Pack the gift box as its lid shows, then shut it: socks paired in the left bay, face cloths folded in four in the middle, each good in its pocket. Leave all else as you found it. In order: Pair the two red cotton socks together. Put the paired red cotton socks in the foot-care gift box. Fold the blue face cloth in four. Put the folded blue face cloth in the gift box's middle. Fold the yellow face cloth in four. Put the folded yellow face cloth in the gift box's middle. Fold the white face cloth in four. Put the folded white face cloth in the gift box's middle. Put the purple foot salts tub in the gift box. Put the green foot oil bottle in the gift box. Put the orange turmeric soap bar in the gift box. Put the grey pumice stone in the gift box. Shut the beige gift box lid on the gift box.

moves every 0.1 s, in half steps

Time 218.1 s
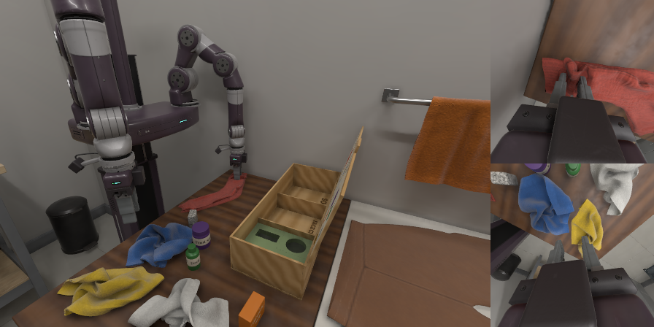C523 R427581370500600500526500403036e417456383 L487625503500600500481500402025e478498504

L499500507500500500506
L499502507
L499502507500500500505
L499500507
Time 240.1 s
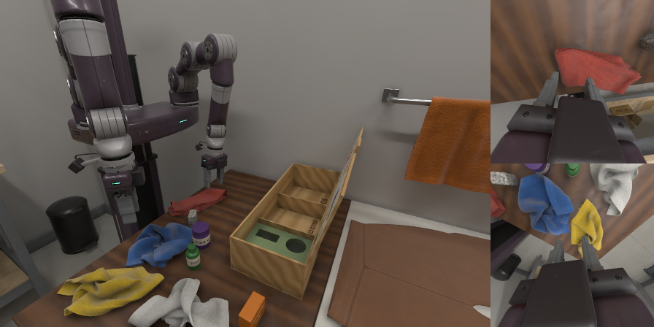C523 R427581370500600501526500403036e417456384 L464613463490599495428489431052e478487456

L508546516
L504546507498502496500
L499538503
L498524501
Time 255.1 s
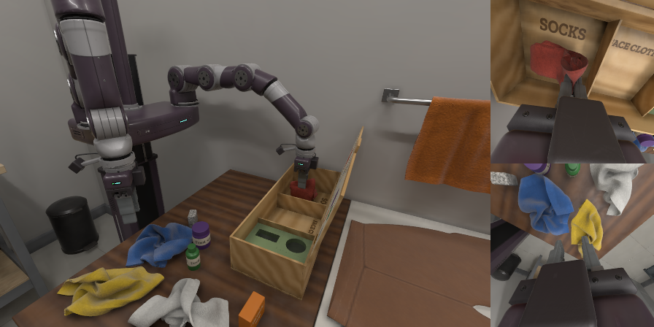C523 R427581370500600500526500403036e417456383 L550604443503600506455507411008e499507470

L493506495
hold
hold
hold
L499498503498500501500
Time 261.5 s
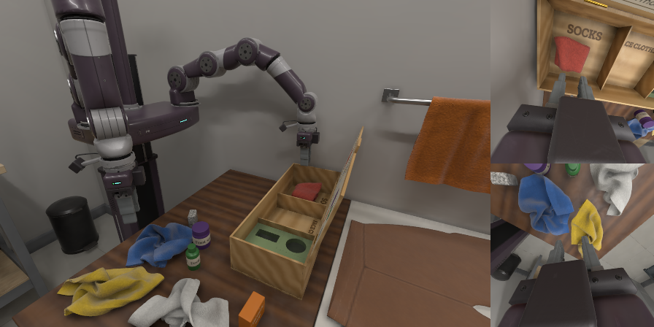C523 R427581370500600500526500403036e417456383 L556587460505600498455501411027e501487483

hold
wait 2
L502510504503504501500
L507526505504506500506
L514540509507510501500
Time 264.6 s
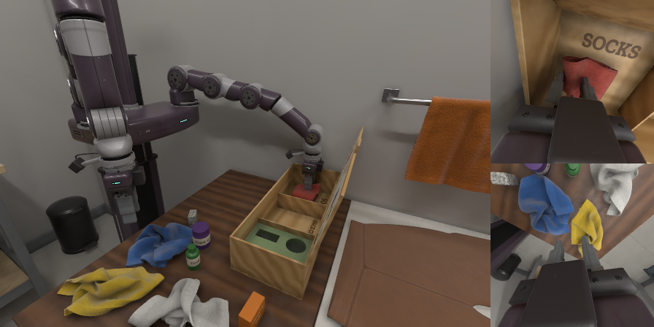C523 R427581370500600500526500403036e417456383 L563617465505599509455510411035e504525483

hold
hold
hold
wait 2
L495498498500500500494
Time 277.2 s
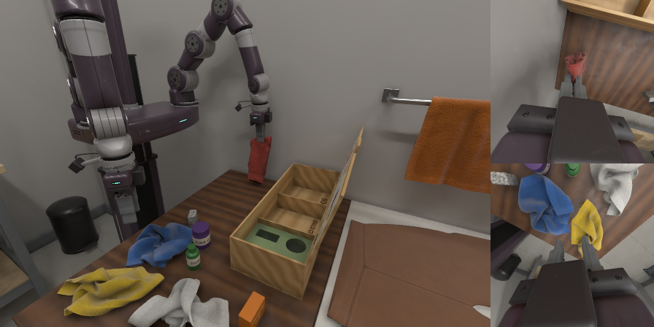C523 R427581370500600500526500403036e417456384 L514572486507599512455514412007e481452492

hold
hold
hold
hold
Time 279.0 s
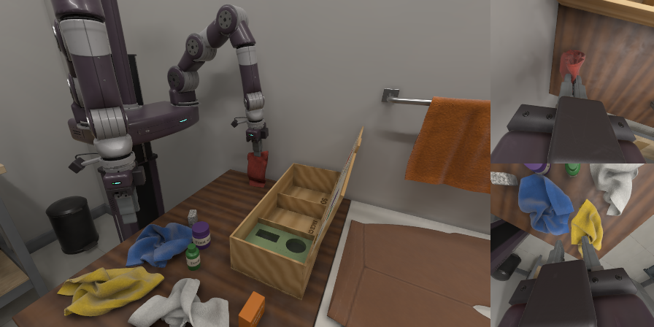C523 R427581370500600500526500403036e417456384 L510587480509598517456519413007e486463482

L478538466
L479538468
L478538466498500501500
L478536466
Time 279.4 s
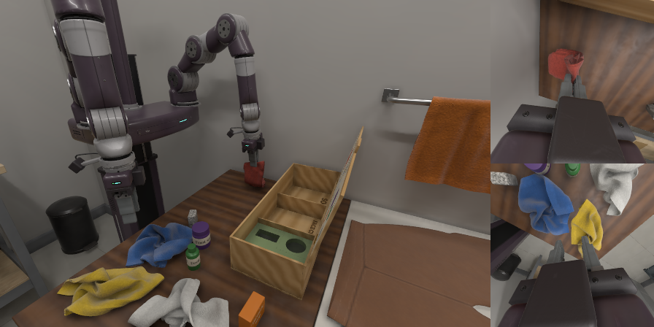C523 R427581370500600500526500403036e417456384 L506595473508598517456519412007e487470474

L479536468
L480536470
L479534468
L480534466498500501500
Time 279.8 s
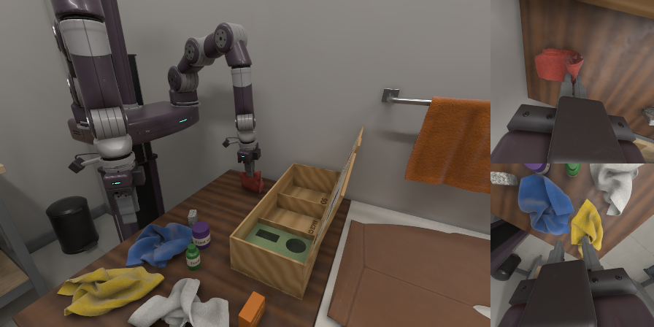C523 R427581370500600500526500403036e417456384 L502603466508598517456519412007e485478467

L477534465
L477534465497500499500
L478534466
L478532466
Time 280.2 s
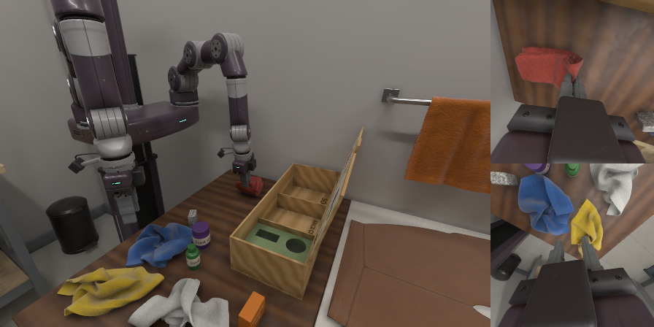C523 R427581370500600500526500403036e417456384 L498610459508598516456518412007e483485460

L478532466498500501500
L478532466
L478532466
L480530466
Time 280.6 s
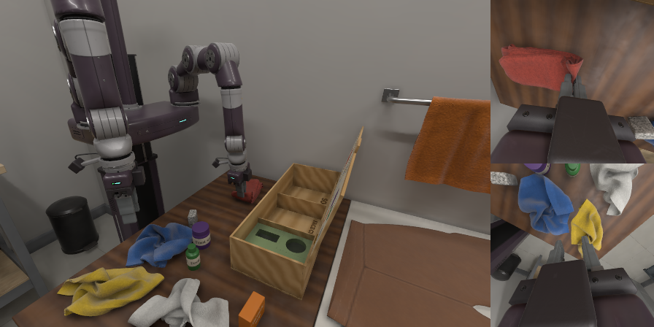C523 R427581370500600500526500403036e417456384 L493618451508598516456518412007e479492454

L483524473
L487516480498500501513
L491508487
L493500490499500498510
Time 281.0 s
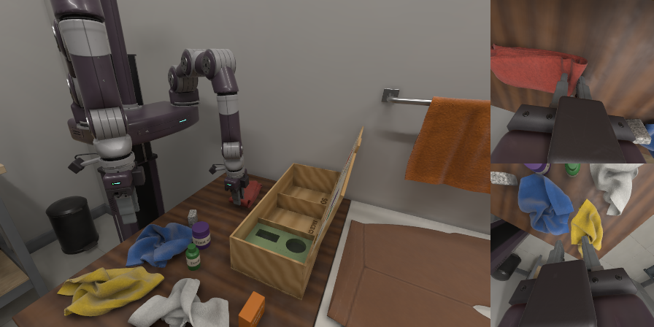C523 R427581370500600500526500403036e417456384 L491621446507598516456517412029e477496450

L493486495
L495474498498500501515
L500456504489500506500
L503446510481500510517
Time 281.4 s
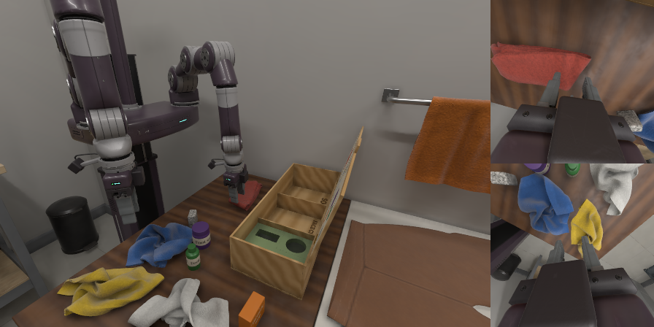C523 R427581370500600501526501403036e417456384 L490615446506599511455512411058e476491451

L508448516
L511458521495500503500
L506476515
hold
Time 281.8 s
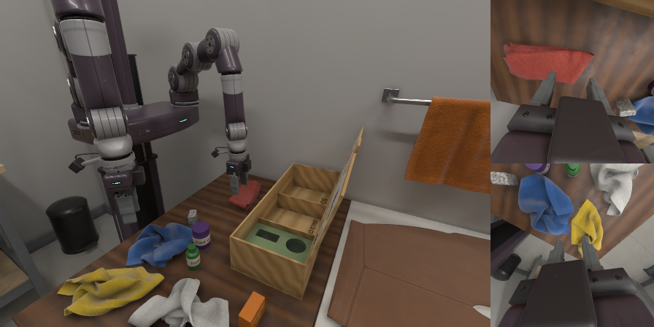C523 R427581370500600500526500403036e417456384 L492608448503600506455507411062e479482457

hold
L499498503
L497500504498500501503
L497506506493500504500
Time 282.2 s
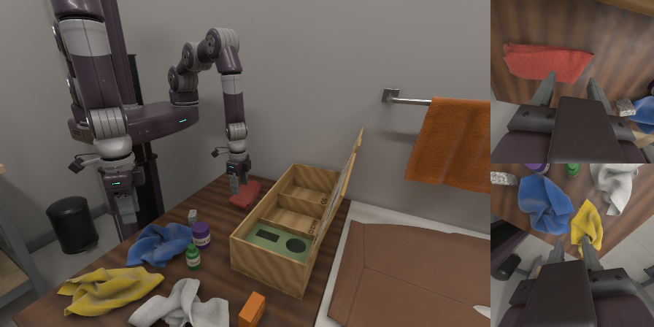C523 R427581370500600501526501403036e417456384 L491608448503600506455506411065e479482457

L498510510489500506507
Re502500499 L503510510489500506500e516510518
Re501500497 L501512511489500506500e502516533
Re501500497 L496512509489500506500e490520541
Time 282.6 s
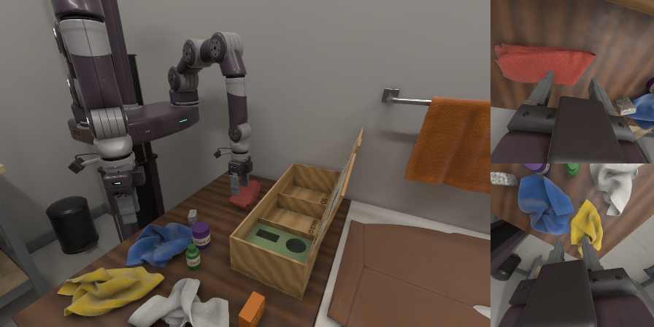C523 R427581370500600501526501403036e417456384 L492611450498600498455497411070e482484461

Re502500499 L492510511489500506500e489518540
Re502502499 L492516511489500506500e492524536
Re502502499 L496526509489500506503e494534535
Re503500501 L497536506491502505500e495542525
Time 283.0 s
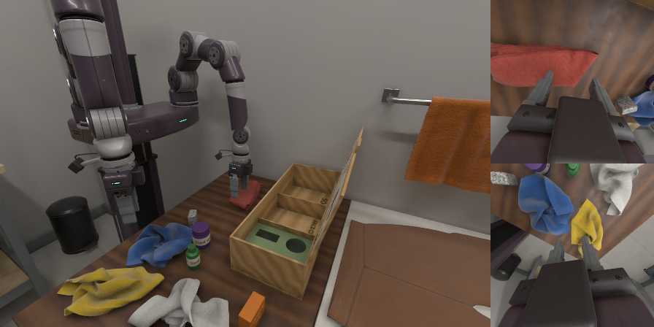C523 R427581370500600501526500403036e417456383 L491614451495599491456490411073e480490469

Re500500500 L497540506e501542511
L497536504
L499528503
L499516503
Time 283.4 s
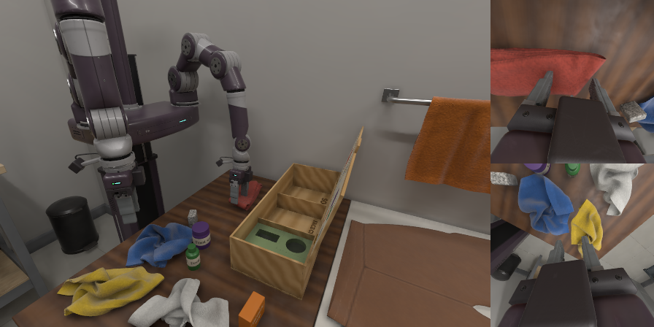C523 R427581370500600500526500403036e417456383 L490622451494599489455488412073e480497470

hold
L499500503499500498497
L498500501500500500490
L498500501500500500505
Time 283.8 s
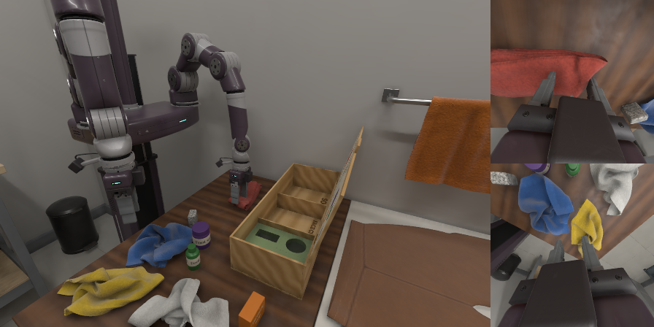C523 R427581370500600500526500403036e417456383 L490623451494599489455488412063e480498470

L498500501500500500509
hold
hold
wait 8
L498502501
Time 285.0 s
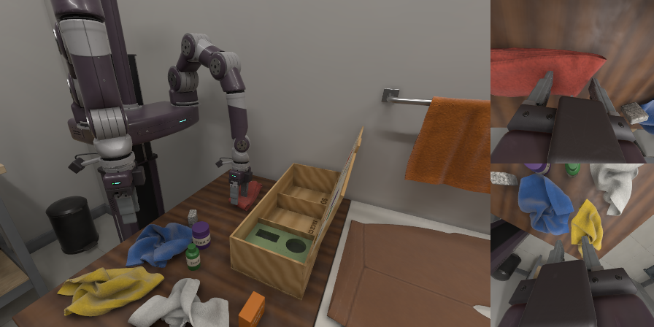C523 R427581370500600500526500403036e417456383 L490623451495599490455488412072e480498469

hold
hold
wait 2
L501500502498500501493
L503500505
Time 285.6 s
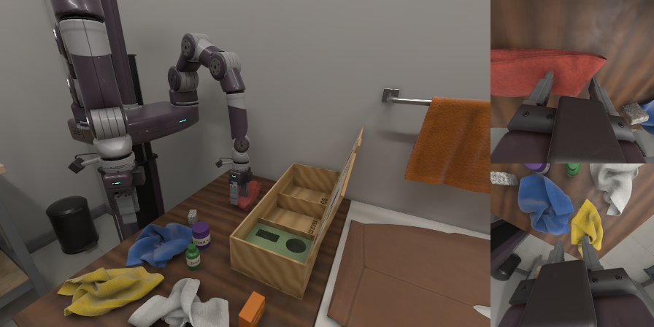C523 R427581370500600500526500403036e417456383 L490623451495599490455488412065e480498469

L502500508498500501490
L503502510498500501490
L503502510500500500492
L504502512
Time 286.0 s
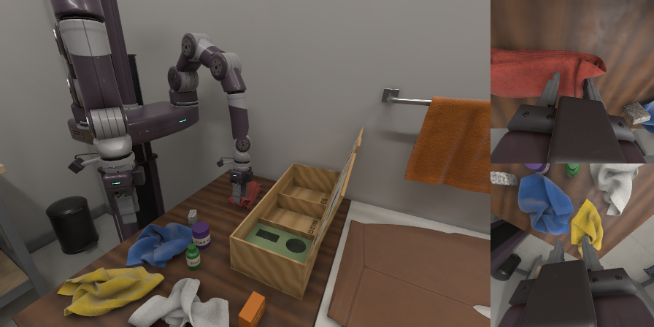C523 R427581370500600500526500403036e417456383 L491623453494599489455488412047e480498471

L503502510500498500493
L503502510
L503502510498500501492
L504502512
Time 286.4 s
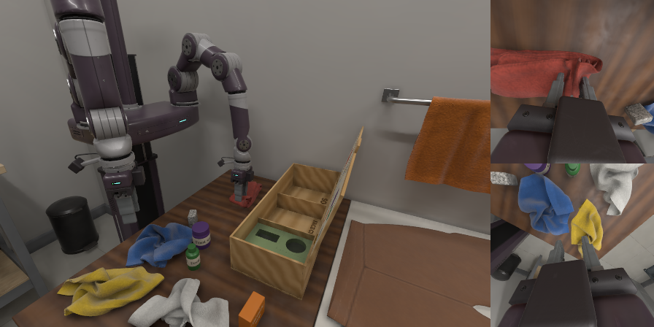C523 R427581370500600501526500403036e417456383 L492623454494599489455488411033e481499472

L506502511500500500492
L506502511
L503502510500500500492
L503502510
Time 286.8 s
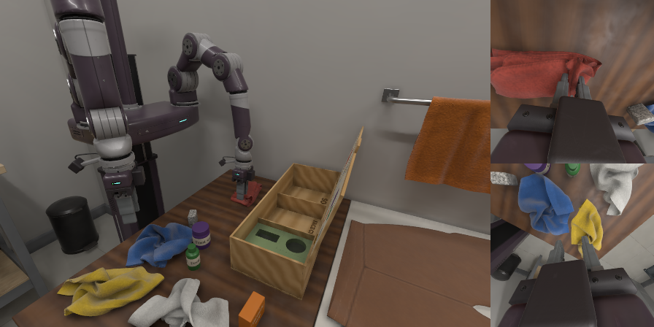C523 R427581370500600501526500403036e417456383 L493624456494599489455488411018e482499474

L504502512500500500491
L504502512
L504502512500500500494
L503502510500500500494
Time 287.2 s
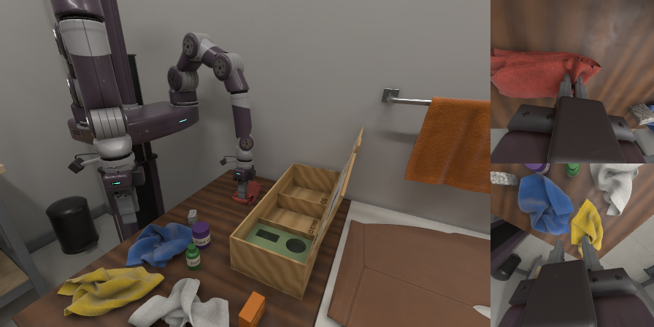C523 R427581370500600501526500403036e417456383 L494624458494599489455487411010e483499475

L501504506500500500495
L500502504499500498495
L498502505499500498495
hold
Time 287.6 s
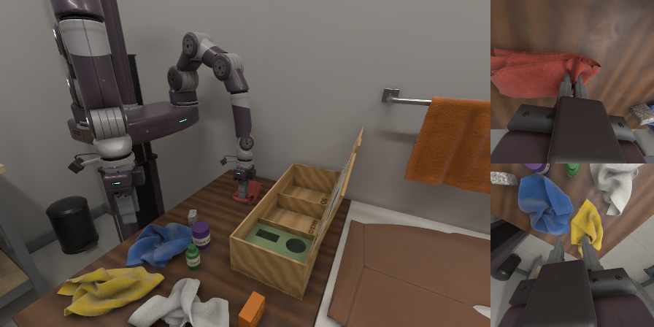C523 R427581370500600501526500403036e417456383 L494624458494599489455487411010e482499476

L499502503
hold
hold
L500492504504500498500
L502480508505500497500
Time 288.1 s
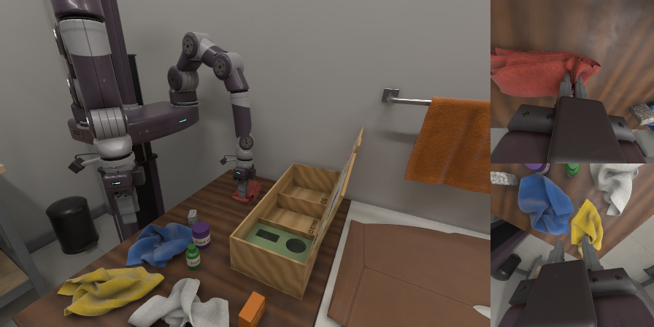C523 R427581370500600500526500403036e417456383 L494623458495599490455489411010e482498475

L505466509508500498500
L506458511508500498500
L506456511507500496500
L507456512507500496500
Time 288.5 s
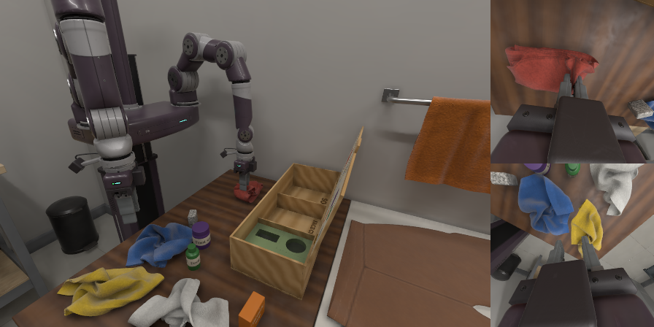C523 R427581370500600500526500403036e417456383 L496614460497600495455494411010e485490472

L508456516507500496500
L510458519505500497500
L511458521505500497500
L510458519
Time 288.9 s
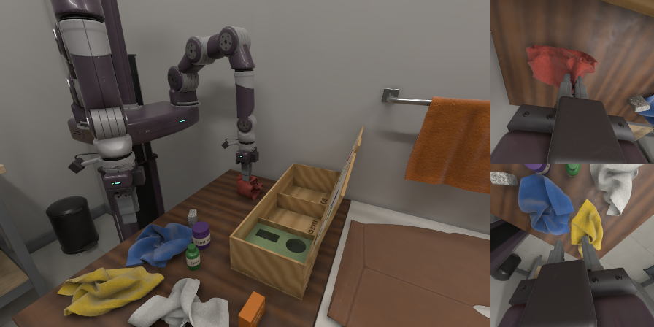C523 R427581370500600500526500403036e417456383 L498605463499600499455499411010e488480471

L506468515504500500500
L502478512504500498500
L500490509
hold
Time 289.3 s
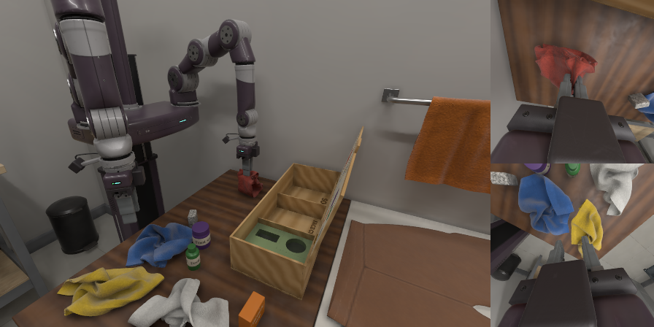C523 R427581370500600500526500403036e417456383 L499601465500600500455500411010e489475472

hold
hold
hold
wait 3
L504486507
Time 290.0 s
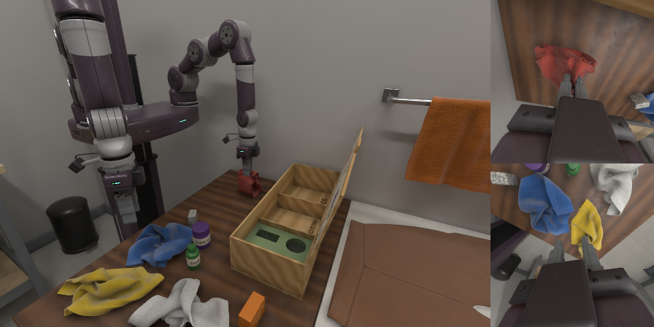C523 R427581370500600500526500403036e417456383 L499601465500600500455500411010e489475472

L508470511
L511454517
L512446523
L513442525
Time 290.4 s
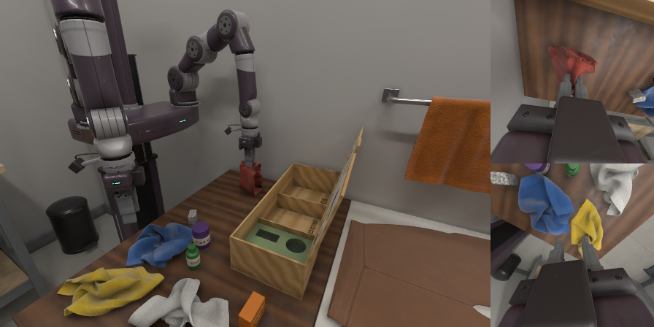C523 R427581370500600501526501403036e417456383 L502592469500600500455500411010e487467477

L513442525
L514442522
L513440520
L509438518499500498500
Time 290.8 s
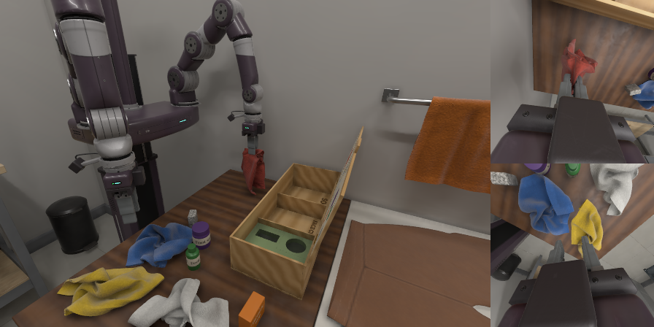C523 R427581370500600501526501403036e417456383 L505579473500600500455500411010e483458484

L507438514498500496500
L507436510498500496500
L506436508498500496500
L506438508499502494500
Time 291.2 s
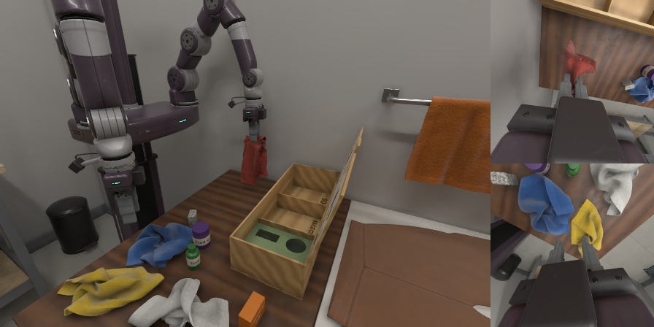C523 R427581370500600500526500403036e417456383 L507566475504600498455500411010e475448490

L506440508
L504452507498500496500
L503466505
L502482504
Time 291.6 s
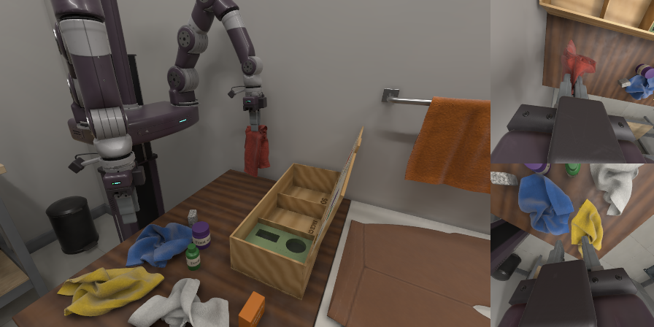C523 R427581370500600500526500403036e417456383 L508557476506600497454500411010e468443495

hold
hold
hold
hold
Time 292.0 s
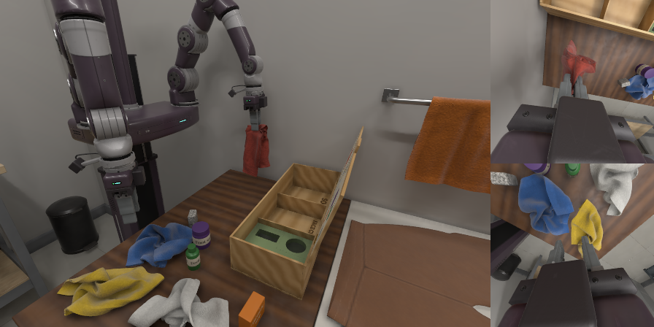C523 R427581370500600500526500403036e417456383 L508557475506600497454500411010e468442495

hold
hold
hold
hold
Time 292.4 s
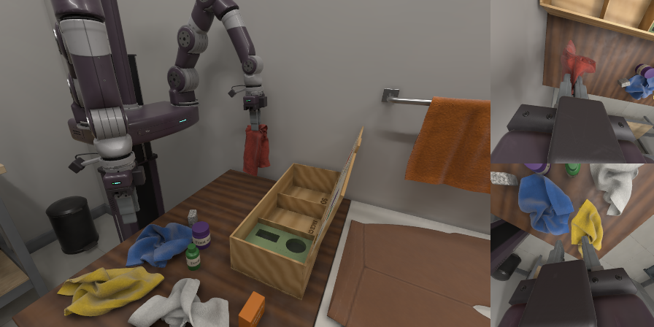C523 R427581370500600500526500403036e417456383 L508557475506600497454500411010e468442495

hold
hold
hold
hold
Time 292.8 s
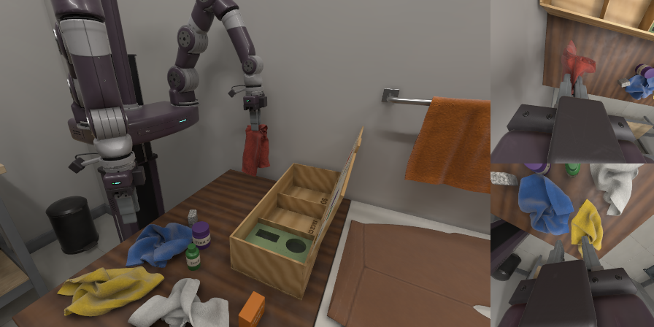C523 R427581370500600500526500403036e417456383 L508557475506600497454500411010e468442495

hold
hold
hold
hold
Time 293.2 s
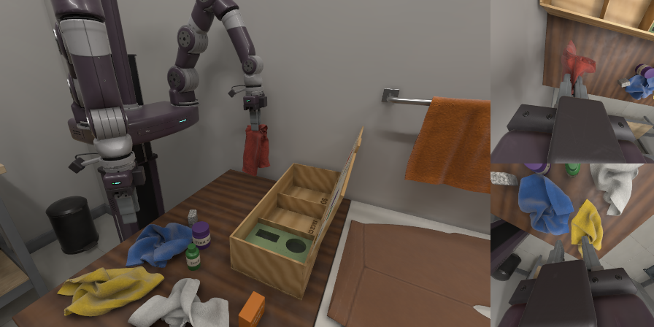C523 R427581370500600500526500403036e417456383 L508557475506600497454500411010e468442495

hold
hold
hold
hold
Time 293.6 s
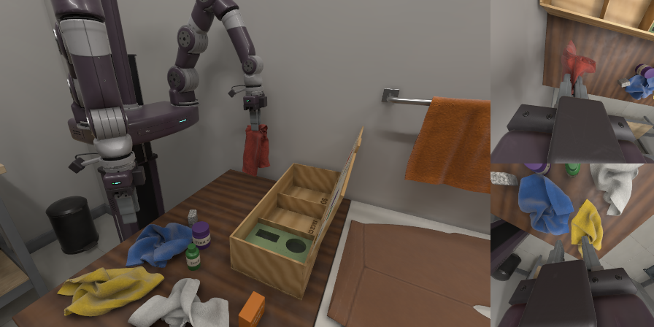C523 R427581370500600500526500403036e417456383 L508557475506600497454500411010e468442495

hold
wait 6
L500488500498500496500
L504474498496500493500
L507462496495500491500
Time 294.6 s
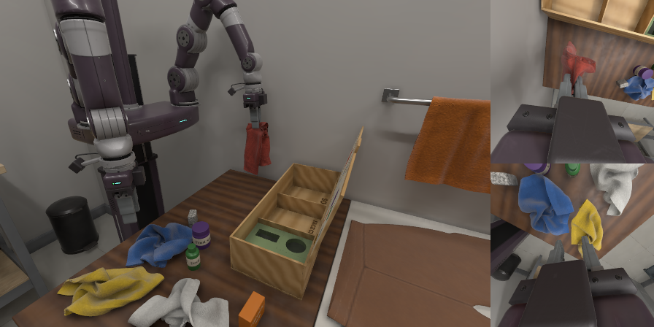C523 R427581370500600500526500403036e417456383 L509554475509599495454500411010e466441496

L509456495494500489500
L512452496494500489500
L512454496494500489500
L509462495495500491500
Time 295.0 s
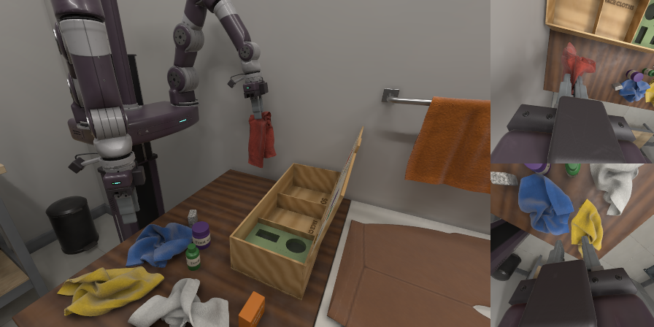C523 R427581370500600500526500403036e417456383 L511544474517598492455500411010e459437499

L505474497496500493500
L502486499
L501494502
hold
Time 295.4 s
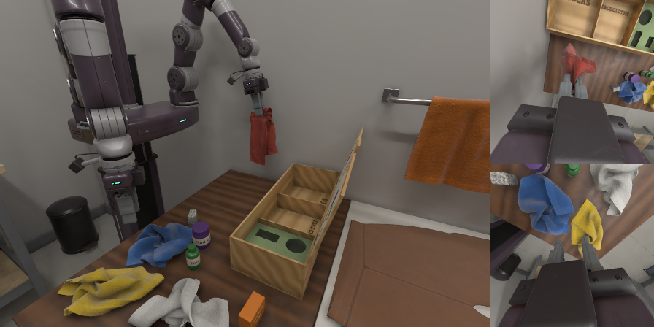C523 R427581370500600500526500403036e417456383 L512542473519598490455500411010e457436501

hold
hold
hold
hold
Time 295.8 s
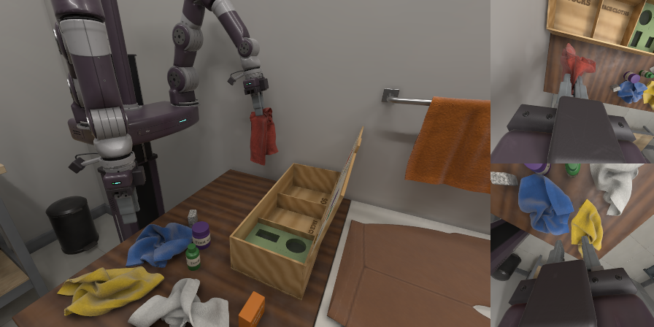C523 R427581370500600500526500403036e417456383 L512542473519598490455500411010e457436501

hold
hold
hold
hold
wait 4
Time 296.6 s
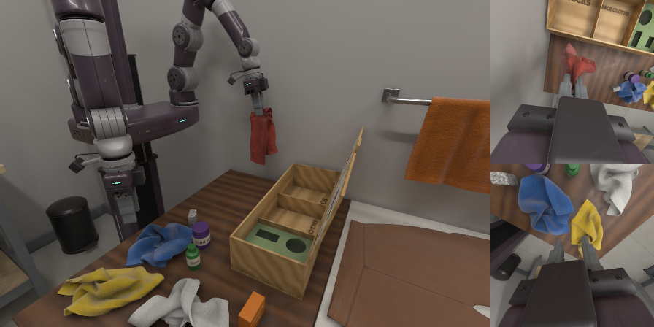C523 R427581370500600500526500403036e417456383 L512542473519598490455500411010e457436501

L513500495499500498500
L530500489498500496500
L550500483497500495500
L560502480496500493500
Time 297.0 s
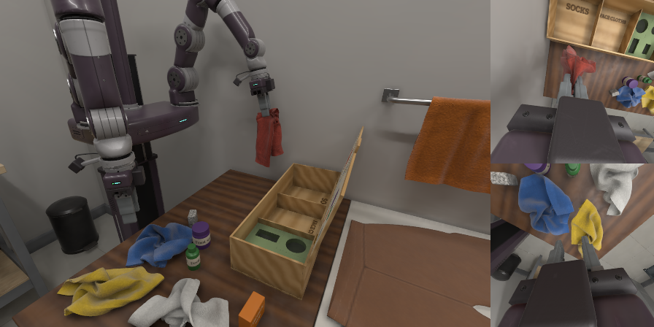C523 R427581370500600500526500403036e417456383 L519542470521597489455500411010e461438499

L563502478495500491500
L563502478495500491500
L560500477495500491500
L560500477497500490500
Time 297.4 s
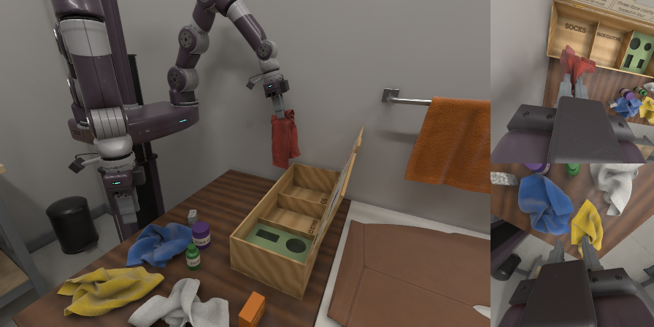C523 R427581370500600500526500403036e417456383 L533543465526596487455500411010e469442496

L563502478497500490500
L563506478496500493500
L560514482
L557522488504498498500
